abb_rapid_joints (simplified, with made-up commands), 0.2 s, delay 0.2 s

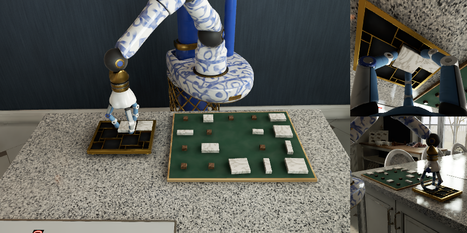R joints 42 40 -28 94 24 51 -147, 299 -441 43, 1 0 -100, 37 93 0, 59, tips 0 -35 146, 34 18 146, -34 19 146. Torso joints 523. Base. Camera 1227 -547 694, -79 25 -56, 33 94 -5
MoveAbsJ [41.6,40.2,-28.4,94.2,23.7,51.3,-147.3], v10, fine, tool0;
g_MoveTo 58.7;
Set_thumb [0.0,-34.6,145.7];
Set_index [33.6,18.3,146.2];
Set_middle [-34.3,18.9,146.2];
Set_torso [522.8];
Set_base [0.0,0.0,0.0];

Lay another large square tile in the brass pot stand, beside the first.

MoveAbsJ [41.8,40.8,-28.0,94.5,24.0,50.4,-147.5], v20, fine, tool0;
g_MoveTo 43.8;
Set_thumb [0.0,-26.6,143.4];
Set_index [19.2,11.4,142.6];
Set_middle [-20.4,12.8,143.0];
Set_base [0.2,-0.2,0.0];
